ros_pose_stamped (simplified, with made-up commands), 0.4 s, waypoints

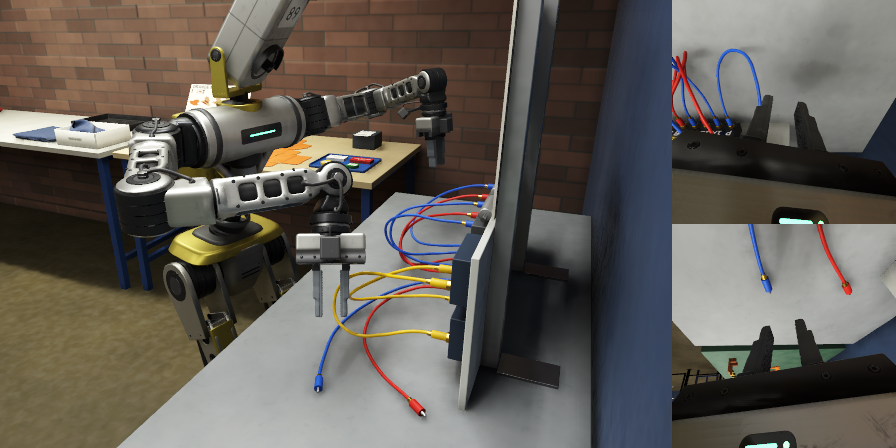R 509 -225 132, 32 -38 -87, 77 64 0, 29. L 312 430 207, 14 -1 -99, -1 100 -1, 29. Base. Camera 993 -767 569, -61 70 -37, 76 65 -1
right_pose: {position: {x: 0.5093, y: -0.2254, z: 0.1321}, orientation: {x: 0.410, y: 0.875, z: -0.107, w: 0.233}}
right_gripper: {position: 0.0285}
left_pose: {position: {x: 0.3121, y: 0.4300, z: 0.2069}, orientation: {x: -0.003, y: 0.998, z: -0.003, w: 0.068}}
left_gripper: {position: 0.0285}
base: {forward: 0.0000, left: 0.0000, turn_left: 0.000}

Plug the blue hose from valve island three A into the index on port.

right_pose: {position: {x: 0.5052, y: -0.2554, z: 0.0193}, orientation: {x: 0.413, y: 0.873, z: -0.109, w: 0.236}}
left_pose: {position: {x: 0.3121, y: 0.4299, z: 0.2070}, orientation: {x: -0.002, y: 0.998, z: -0.003, w: 0.069}}
base: {forward: 0.0002, left: 0.0001, turn_left: 0.000}
